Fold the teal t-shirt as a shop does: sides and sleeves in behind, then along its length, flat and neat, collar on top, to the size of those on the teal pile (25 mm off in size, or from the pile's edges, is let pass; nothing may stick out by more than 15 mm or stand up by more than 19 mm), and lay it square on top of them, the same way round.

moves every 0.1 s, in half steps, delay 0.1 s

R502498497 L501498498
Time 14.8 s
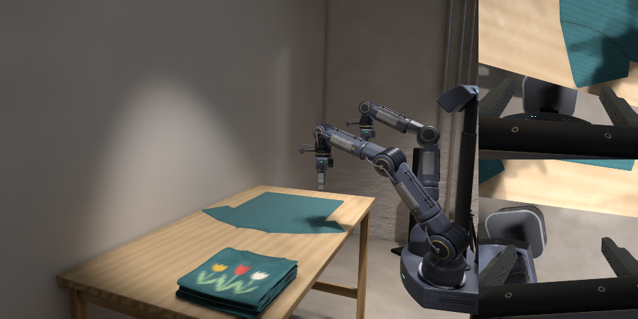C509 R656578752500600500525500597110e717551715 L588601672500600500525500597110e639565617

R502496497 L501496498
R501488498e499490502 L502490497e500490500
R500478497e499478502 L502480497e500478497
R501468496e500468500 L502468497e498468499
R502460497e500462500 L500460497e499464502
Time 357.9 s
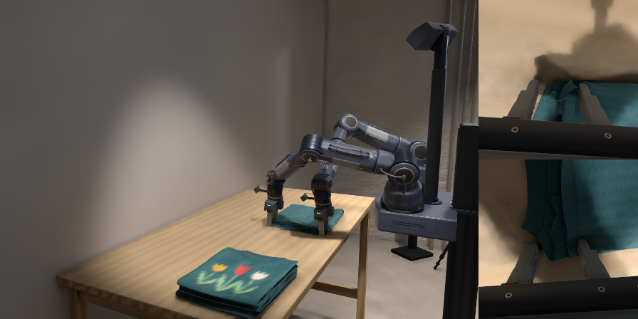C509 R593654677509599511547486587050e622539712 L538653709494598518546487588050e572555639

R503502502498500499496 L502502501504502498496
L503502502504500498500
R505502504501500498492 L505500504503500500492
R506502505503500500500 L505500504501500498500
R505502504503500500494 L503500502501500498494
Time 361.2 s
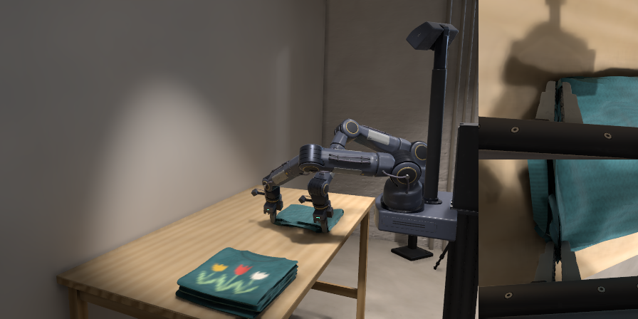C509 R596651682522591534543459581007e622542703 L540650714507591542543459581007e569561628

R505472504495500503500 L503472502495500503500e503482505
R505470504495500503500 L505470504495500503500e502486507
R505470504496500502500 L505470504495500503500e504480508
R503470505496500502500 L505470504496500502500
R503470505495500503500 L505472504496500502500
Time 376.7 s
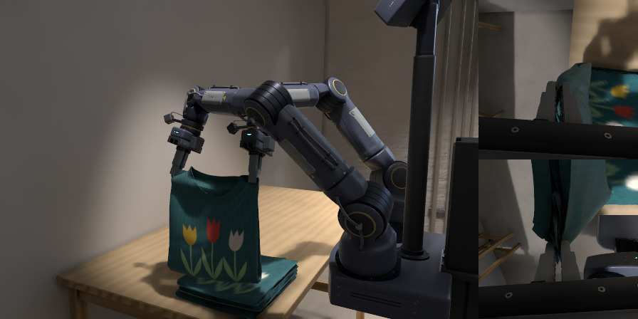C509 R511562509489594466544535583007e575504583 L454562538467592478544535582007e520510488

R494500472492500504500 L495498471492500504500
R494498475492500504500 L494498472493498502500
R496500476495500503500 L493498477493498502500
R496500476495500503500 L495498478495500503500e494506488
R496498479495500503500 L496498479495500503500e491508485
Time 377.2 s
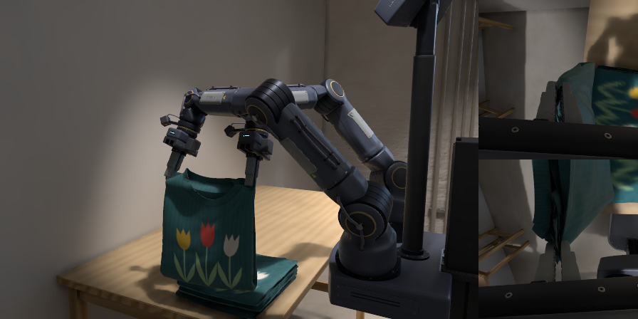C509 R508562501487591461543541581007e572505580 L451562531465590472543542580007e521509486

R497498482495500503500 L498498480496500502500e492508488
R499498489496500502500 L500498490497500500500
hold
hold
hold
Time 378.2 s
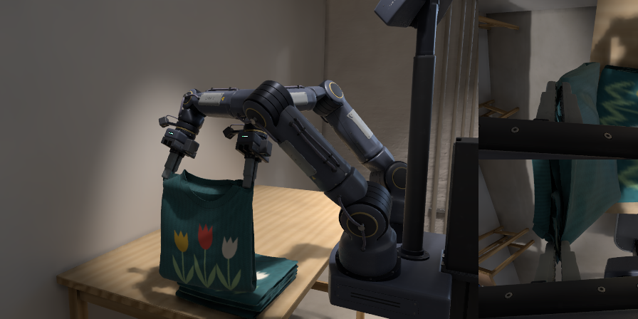C509 R507562498486590458543544579007e571506578 L450562528464589470542544579007e519510483

hold
hold
hold
hold
hold
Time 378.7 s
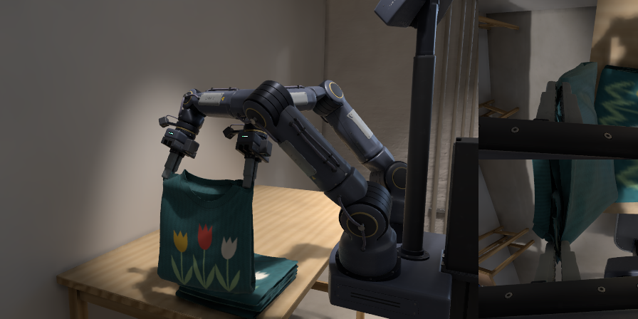C509 R507562498486590458543544579007e571506578 L450562528464589470542544579007e519510483

R499502492 L499502492
R495506481 L495506481e493506484
R493512477 L492510478e488510480
R494512482 L494512482e488510486
R498516490 L498516490e495506493
R501520498 L501520498e499502502
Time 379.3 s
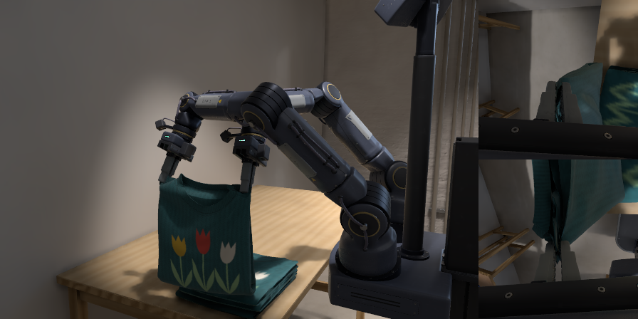C509 R505565494486590459543543579007e569508575 L448564524464589470543544579007e518511480

R506526505499500502500 L506524505499500502500
R508528512 L508528512
R510528516 L510528513
R512526517497500500500 L512526517
R514522521 L514522521
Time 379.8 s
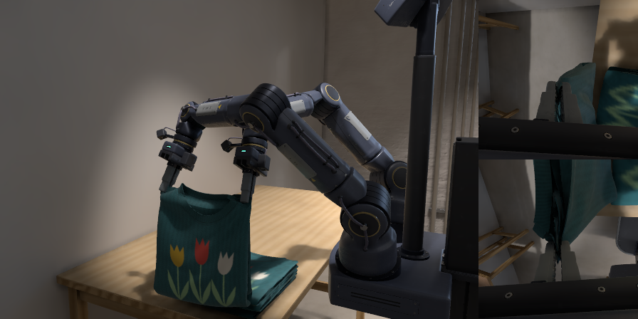C509 R506572495485590458542544579007e568509577 L449572525464588470542544579007e517512480

R516520525499500502500 L516520525497500500500
R517518529499500502500 L519518531
R521518532 L522518533
R522518536497500500500 L521518535
R524518537 L522518536
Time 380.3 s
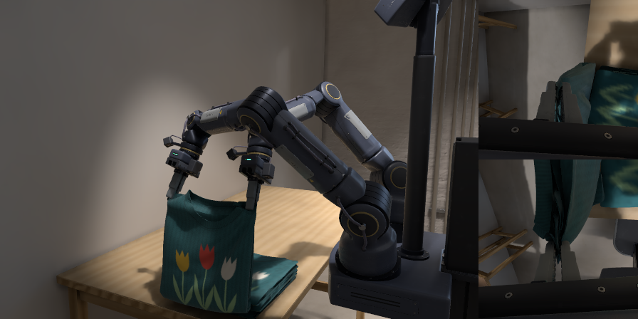C509 R510578502485589457542545579007e571507583 L453578532464588469542545579007e516513485

R521518537499500502500e514498537 L521518537499500502500
R522520536499500502500e512500536 L522520536
R522524536 L521522535
R521526535497500500500 L522526536
R519526533 L521524535499500502500
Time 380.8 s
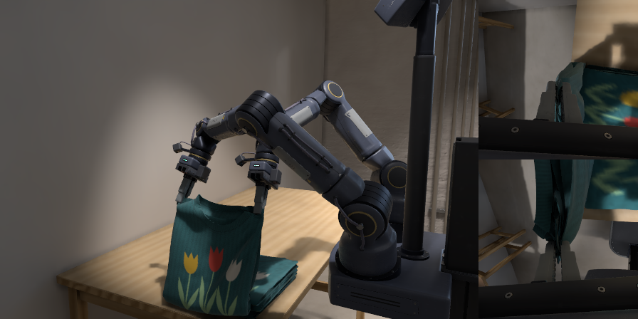C509 R515584512484588456542547578007e575506592 L458584542463588468542546578007e514516492

R521526535499500502500 L521526535e490520528
R521526535499500502500 L519526533e489522527
R521528532499500502500 L521528532497502500500
R519528533499500502500 L519528533
R519528533499500502500 L519528533499500502500
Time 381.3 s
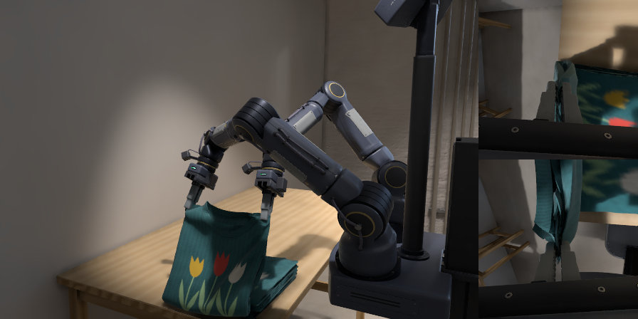C509 R520591521483587454542548577007e578506599 L463591551463587468542547578007e513520499

R519530533497500500500 L519528533
R521530532497500500500 L521530532
R521530532 L521530532499500502500
R521530532499500502500 L519528531
R519530533 L518528532
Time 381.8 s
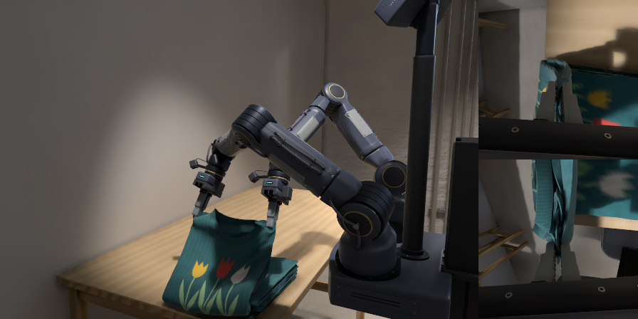C509 R525599530483586453541550576007e581508606 L467599559462586467541548577007e512524508

R519528531498500503500 L518528532
R519528531 L519528531497500500500
R519530531497500500500 L519528531
R517530529 L517530529
R517530529499500502500 L517530529e497528529
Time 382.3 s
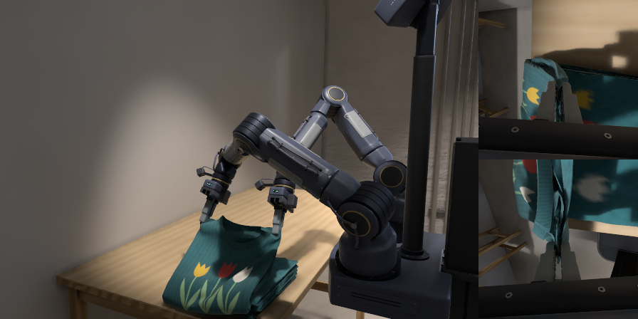C509 R529607538482585451541552575007e583510612 L472607568462586465541549577007e513530517

R519528528 L517528527499500502500e499528527
R517528527499500502500 L517526527
R517528527497500500500 L517528527
R517528527 L516526525
R516526525 L516526525
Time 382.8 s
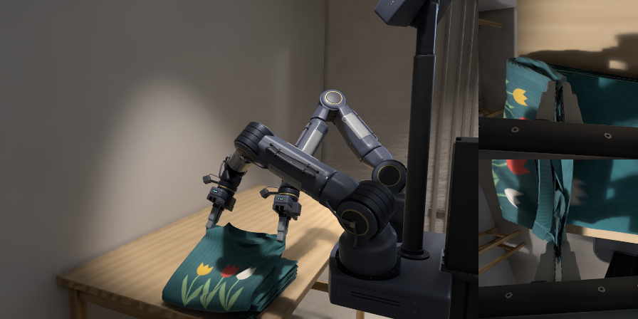C509 R533615546481584450540553574007e584514618 L476615576461585464541550576007e513536525

R514524524499500502500 L516524525499502502500
R515524522 L515524522
R514524521 L514522521
R512524520 L512522520
R512522520499500502500 L512522520
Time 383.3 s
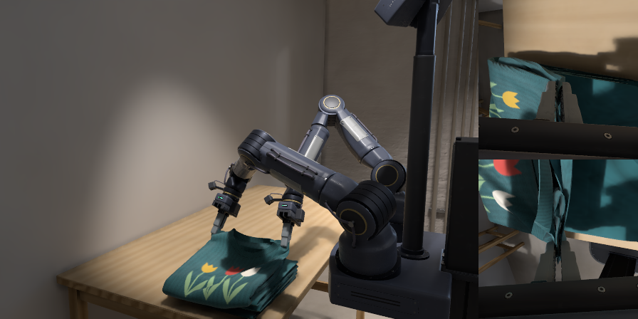C509 R537622553480584449540554574007e585518624 L480622582461585464541551575007e515542532

R513522518 L513520518
R512520517 L512520517499500502500
R510518516 L510518516
R510518516497500500500 L512518514
R510516513 L510514513
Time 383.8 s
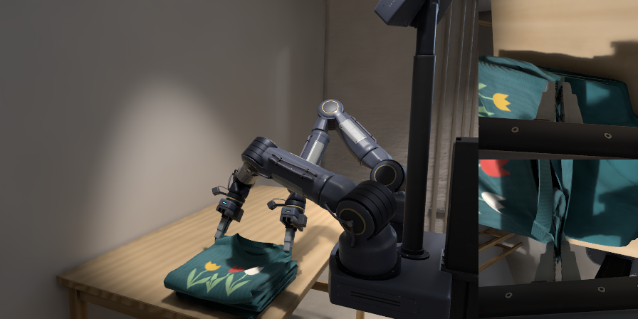C509 R540629558480583448540555573007e587523630 L483629588460584463541552575007e519549539

R508514512 L508512512
L505506507
hold
hold
hold
hold
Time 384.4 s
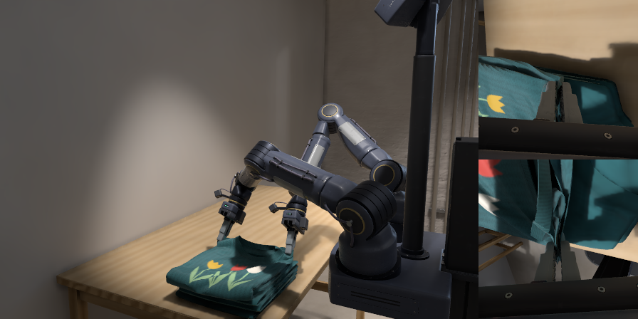C509 R541631560480583447539556573007e588525632 L484631590460584463541552575007e520551540

L500498497
R499498494 L498498496
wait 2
R501500498
hold
R503502500e504510508 L503500500
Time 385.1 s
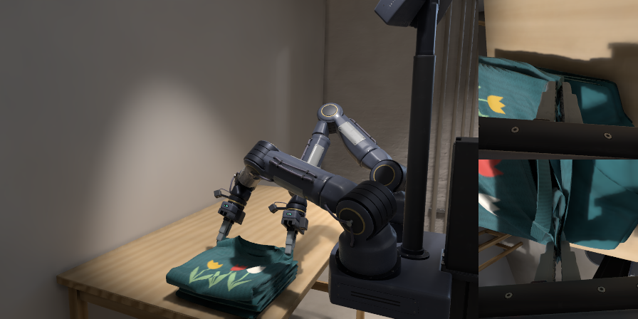C509 R541631560480583447539556573007e587525631 L484631590460584464541552575007e519550540

R506506505 L505504504499500502500
R508510509499500502500 L509508507
R510512510 L511512512497500500500
R511516512 L511516512497500500500
R511518512499500502500 L511518512
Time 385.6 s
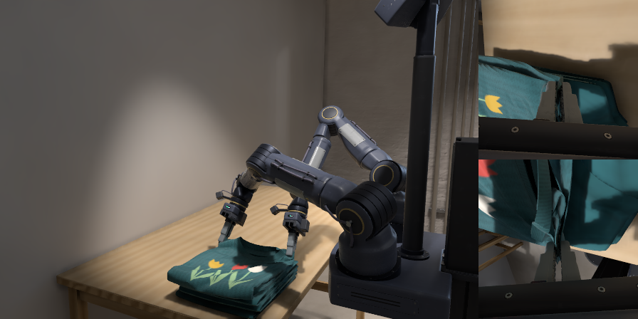C509 R543634563479582447539557572007e589528635 L486634593460583462540553574007e522554544

R511520512 L510518510498500503500
R511522512 L510520510
R510522510498500499500 L508522509499500502500
R508524509498500499500 L507522508499500502500
R509524507 L508522506
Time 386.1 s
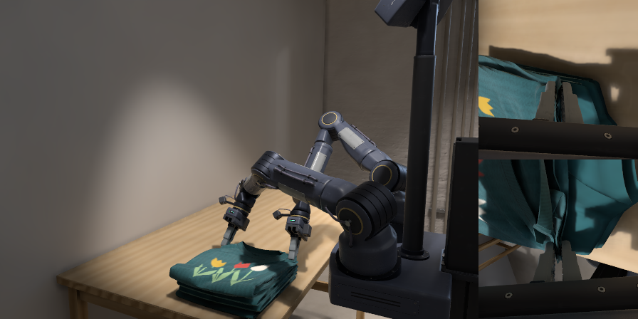C509 R545639565478580445538559571008e590533638 L487639595458582460539556573008e525559547

R508526506501500498500 L508524506498500499500
R505520504 L506518502
R505518504
hold
L504514501
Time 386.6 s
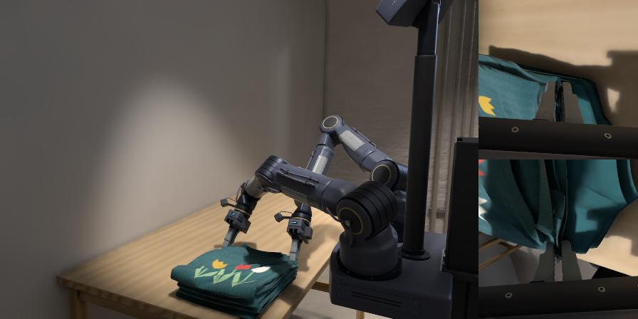C509 R545640566477579443537561570008e592537641 L488640596458580458538558572008e527563550

hold
R505512504 L504510501
R505502504 L504500501
R504496501505500497510 L503496500504500498506
R503496500505500497506 L502494497e486494492
R501496496504500495516 L502496494503500500516
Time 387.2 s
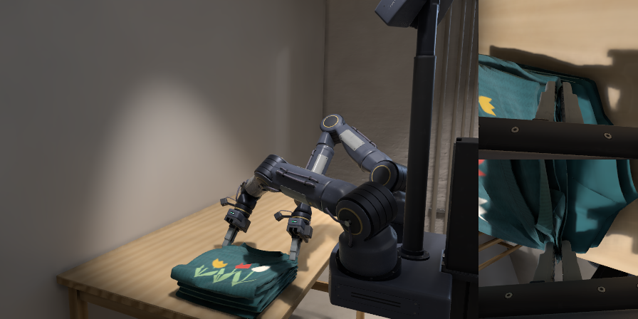C509 R545639566477580444538560570008e593536641 L488639596458581459539557572008e527562549

R498496493502500497500 L501496493
R496496492 L499498492
hold
R503494502 L502496497
R507488511 L508488506
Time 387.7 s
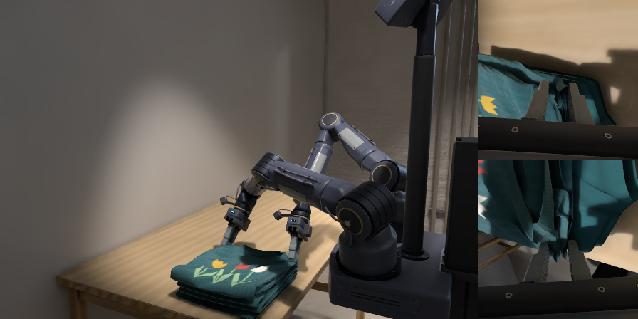C509 R545638565478580445539559571024e591534639 L488638595458581459539557573024e525560548

R510482516 L513482513
R512480517 L517480514
R509480517 L516480512
R509482517 L514480514
R509482517 L514480514
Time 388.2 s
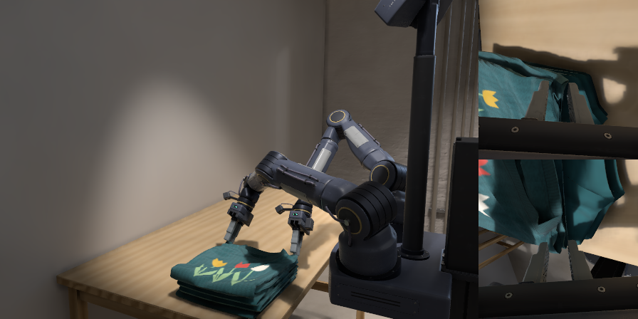C509 R547634570478581445539559571024e599532641 L491634599458581459539556573024e528559550

R509480517 L514480514
R504476508503500500500 L512480510501500498500
R495468493508500496500 L507482501504500495500
R486462479511500493503 L502482491508500493503
R480454471512500492500e477450456 L502482488509498492500
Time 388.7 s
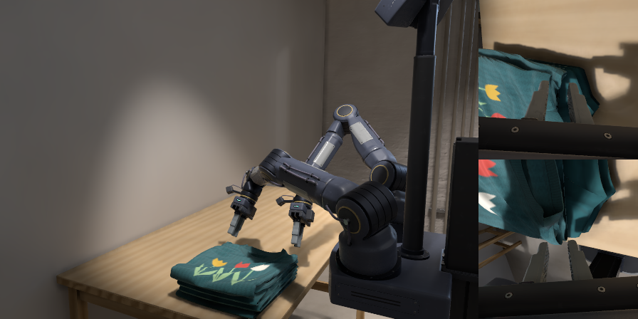C509 R547626572480584449540555574024e603523637 L494629601460583461540554574024e529556550

R479446468515500491504e479448450 L503478490512498489505
R478440467517498491500 L505476491512498489500
R476436463519498489504 L504472488513498490500
R474432462517500488500 L507474488514498488500
R474430462519500489500 L506472487514498486504
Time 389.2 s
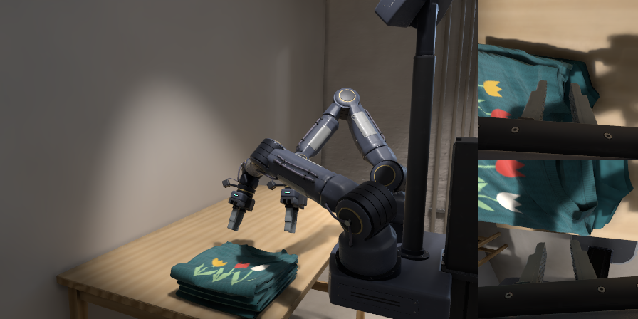C509 R541612564488591461544540580031e599512625 L494623600468590469543542580029e524549544

R473426460520500488500 L504470488514498486500
R473428460520500488505 L504470488513498487500
R474428462520498488500 L506470489513498487500
R481444469516498490500 L505478491512498489500e472496465
R493474484 L504490495507500495500e472520475
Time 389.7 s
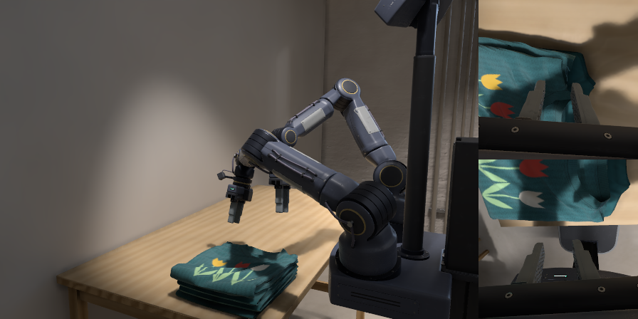C509 R534593555498597478546520586036e593503611 L495616597480596480546527585033e518541534

L502498497501500498503e476534488
Le481538492
Le481542495
Le483546496
R496488492504500498500 L500496497503500500500
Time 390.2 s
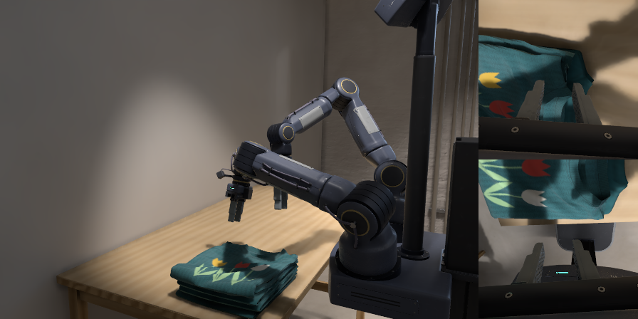C509 R534592554500598479547518587036e591503609 L496615597482597482547525585036e511549530

R487462482511500493500 L502486494507500495500e485510480
R484454475513500493500 L505480491509500492500e483504476
R491474483 L503488493e487516487
R499492494 Le493524497
R501494498501500498503 L503498500501498498503e493526499
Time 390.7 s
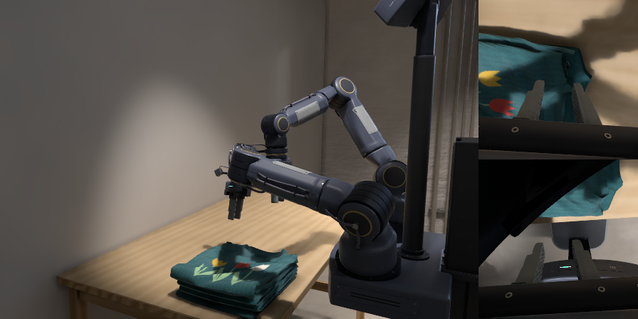C509 R531585550504599486547510588036e588502604 L496613596486598486547519586036e507553525

R492474488505500497500 L504488495504498495500e490520490
R486460479509500495500 L503482493508500493500e487516484
R491472483508500496500 Le490518490
R498490493504500498500 Le496524499
L503500500e499526504
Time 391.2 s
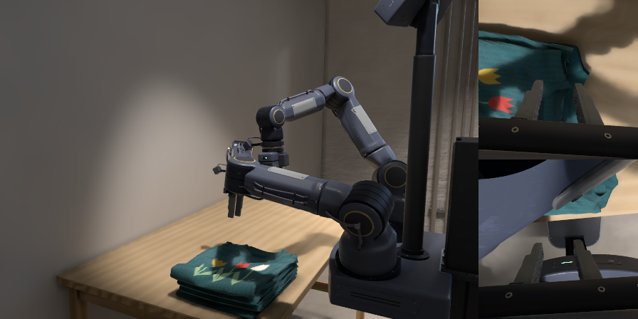C509 R528579547507599491548505588039e585502600 L496610595489599490547514587039e504558523

R498486493504500498500 L502492497502498497500e496518499
R493470484508500496500 L504486495507498495500e493500489
R493474484 L504488495e496488489
R498490493502500497500 Le500494497
hold
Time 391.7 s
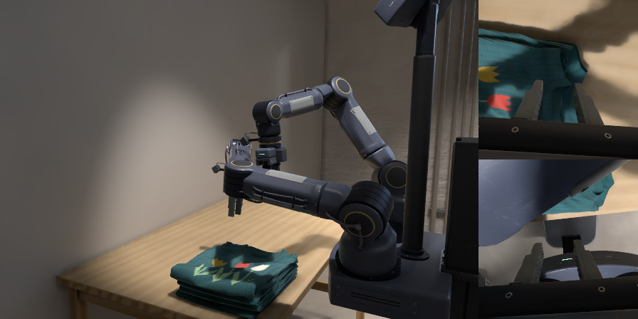C509 R527575545509599495548500588039e582503597 L497609594492599493547510588039e503561521

hold
L501498498
hold
R502504501499500502500 L501500498
R505514507498500503500 L500504500496500502500
R507522513495500503500 L499508502495500503500
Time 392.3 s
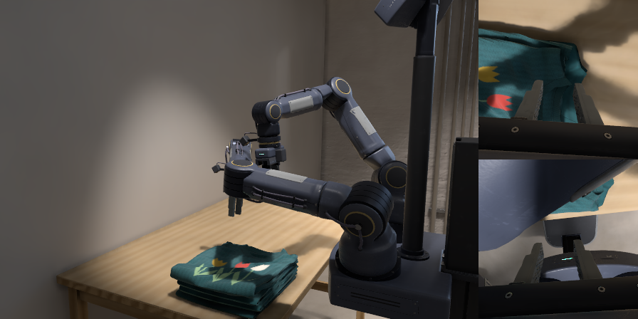C509 R527576546509599494548501588039e582503597 L497609594492599492547511588039e503560521

R508528519492500507500 L500510503493500505500
R508532519492500507500 L499512502493500505500
R509536520492500507500 L499514502492500507500
R510540523489500507500e515506535 L499514502494498508500e511496519
R511542524488500508500e516508538 L500516503493498509500e512492520
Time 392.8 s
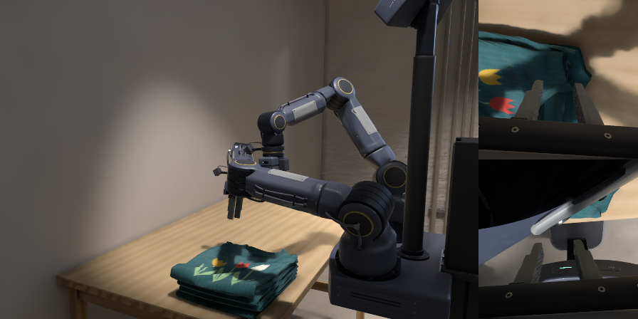C509 R529586552503599486547511587039e587503604 L496613595486598485546520587039e506560526

R511544524488502508500 L498514503491500508500e515492520
R510546526488502508500 L498516503491500508500
R510546529488500508500 L498516503491498508500
R512548530488500508500 L498518503491498508500
R513550528488500508500 L496518502490500510500
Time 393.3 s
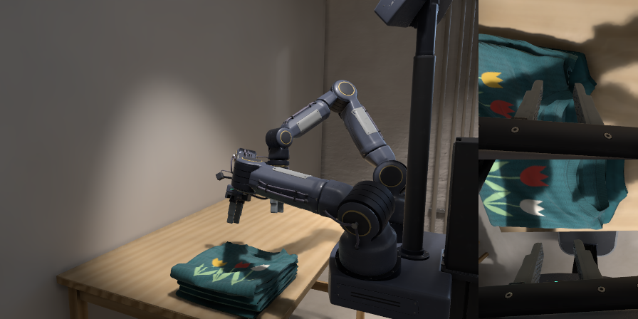C509 R531597558496597476546523586039e591505611 L495617597480595478543529585039e509560531

R513550528487500510500 L496518502490500510500
R510548529487502510500 L498518503491500508500
R510548529488502508500 L498518503491498508500
R510548529488500508500 L499518502490498510497
R513550528488500508500 L498516503490500510500
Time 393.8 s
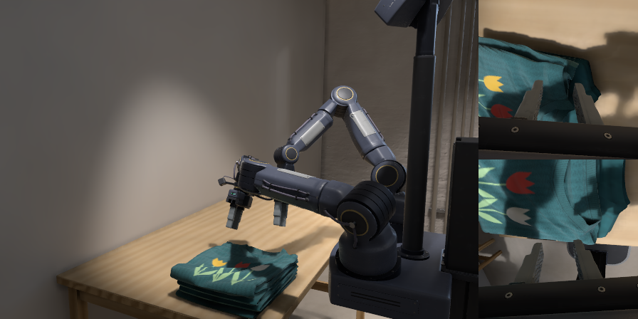C509 R534612567487592464544538581039e595511623 L493623598472590468539542582039e515563539

R512546527488500508500 L498516503491500508500
R512546527488500508500 L496516502491500508500
R508542525488502508497e512546548 L497516500491500508500
R510542523489502507500e514550547 L497514500492500507500
R511538522492500507500e515548542 L497512500492498507500
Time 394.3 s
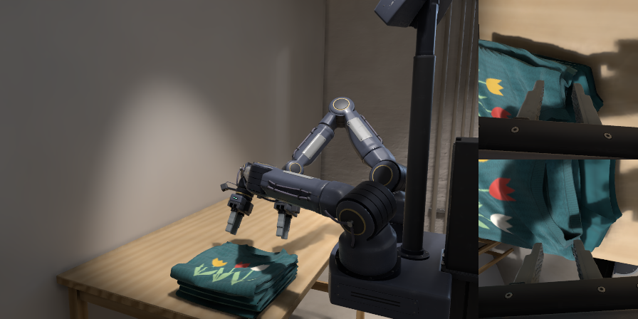C509 R537623574481587455542549576039e597520632 L492627599466585461536550578036e520566544

R509534520492500507500e514544537 L499510502492498507500
R506530518492500507500e514544534 L500510500493500505500
R506526515493500505500 L498510499496500505500
R504520511495500503500 L498508499496500505500
R503510505 L501502498
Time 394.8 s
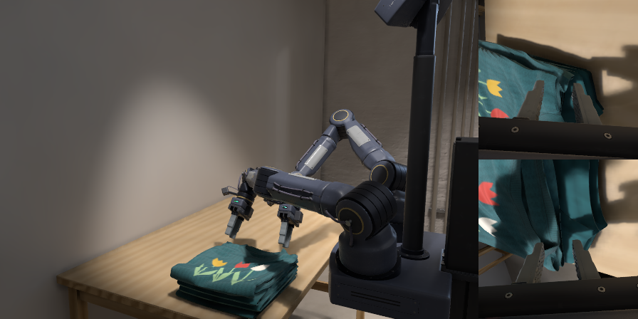C509 R539632580476582448539557572036e602533643 L492631600462581455533557575036e526570549

hold
hold
hold
hold
R500500497503504505500 L507498498500498500500
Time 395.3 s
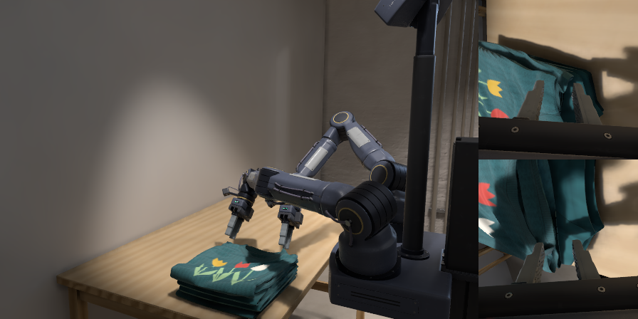C509 R539632580476582448539557572036e602533643 L492631600462581455533557575036e527570550

R498502493505508509500 L512500497500498497500
R496502492506510512500 L517500498500498497500
R496502492507510513503 L520500498498498496503
R498502493507510513500 L522500498498498496500
R496500492507510513500 L524502496498498496504
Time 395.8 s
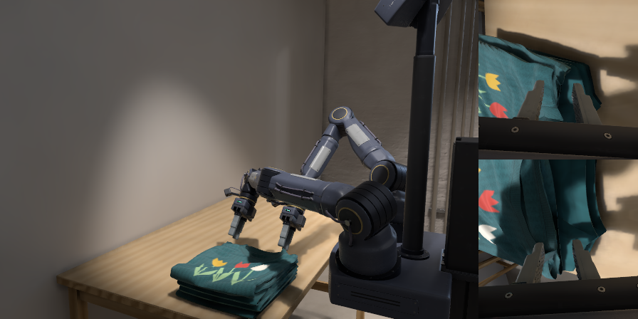C509 R538633579465582454539557572037e600529640 L495631600464581453533558575036e528570550

R495502491507508511500 L521502493498496496500
R496502489505508507500 L520502491498496496500
R498502490503506505500 L523504488499496494500
R496500492504504508500 L524506483499496494505
R495500491503504505500 L525506482498496496500
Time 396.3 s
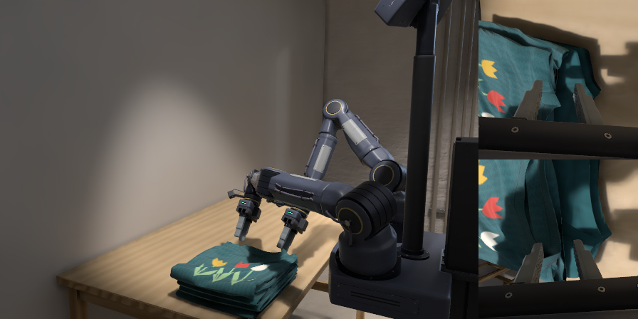C509 R536634577455580461539558572039e592521630 L502632598470582451532557575045e527571550

R496500489502504504500 L523508480497496495500
R496500489 L520508485498496496500
R496500489502500501500 L516508487498496496500e495496496
R496500489e486496492 L510508485500498497500e492488494
R496500489e488498486 L501508480e486488489
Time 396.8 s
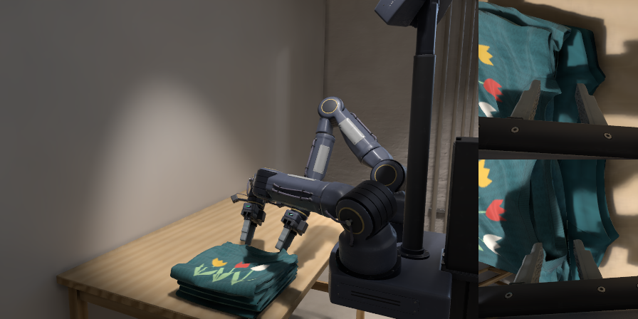C509 R535634575452579462539557572039e587519626 L506635594474582449532558575045e524569548

R498500490e492498488 L496506476e483490483
R498498490e492498491 L493502477e483488483
R498498490e492500494 L492500478e486488486
R498500490e493502497 L491500480e489488488
R498498493 L491500483e492488491
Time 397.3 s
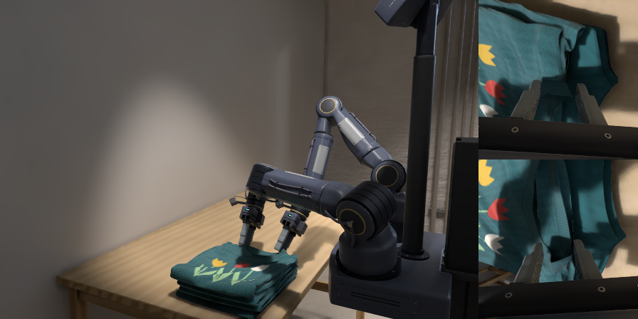C509 R534634573452580462539557572039e585518624 L504636589474582449532557575045e520566544

R498498493 L494498485e493490492
Le497496498
L499498494
hold
hold
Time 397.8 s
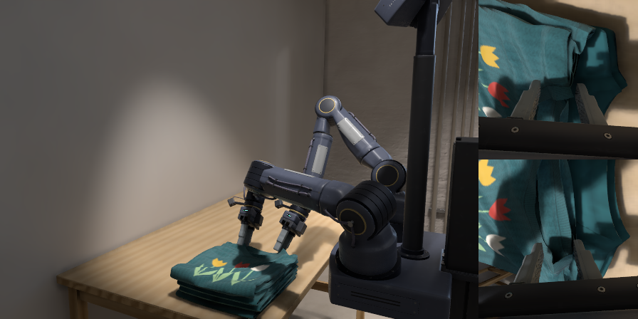C509 R534634572452579462539557572039e584518623 L503636588474582449532557575045e519564543

R501500498500500500495 L501498498500500500495
R503500500500500500490 L502496501500500500489
R504500501 L503494502
R504500501500500500485 L503494502500500500483e509492507
R502500501 L503494502
R502500501500500500492 L503494502500500500490
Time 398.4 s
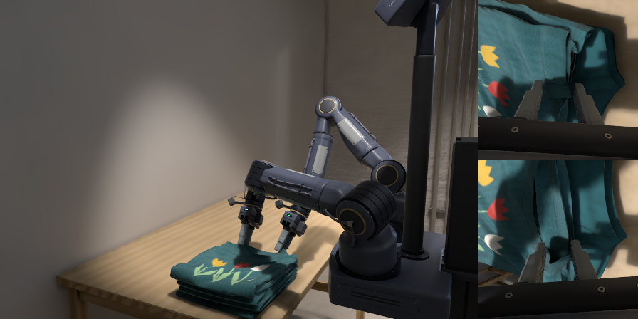C509 R534634573453579462539557572025e585519624 L504635588474582449532557575032e520564543

R502500501 L503496502
R504502501502500501497 L503496502500500500492
R504502501 L503496502
R504500501500500500495 L503498502502500501495
R503502502 L503502502
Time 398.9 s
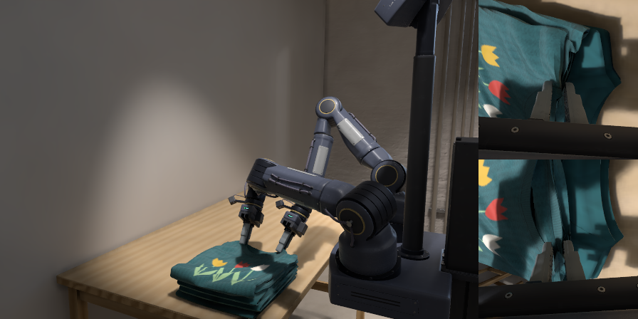C509 R535635574452579463538557572014e585519624 L504634590474582448532558575015e521563545

R502502501500500500497 L503502502500500500496
R502502501 L503502502
R503502502500500500504 L503502502500500500503
hold
hold
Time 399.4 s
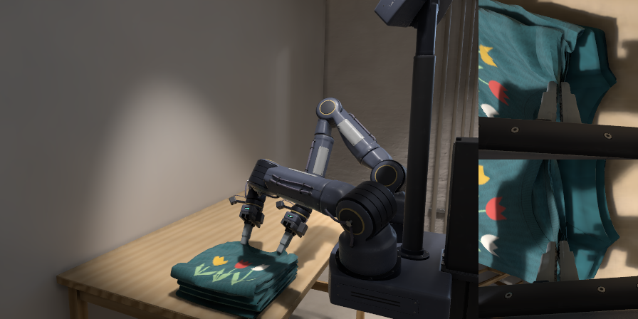C509 R535636575452579462539558572004e586520626 L505635591474582449532557575004e523564546

hold
R500498497501500498495 L501500498500500500495
R501498498
R501500498
hold
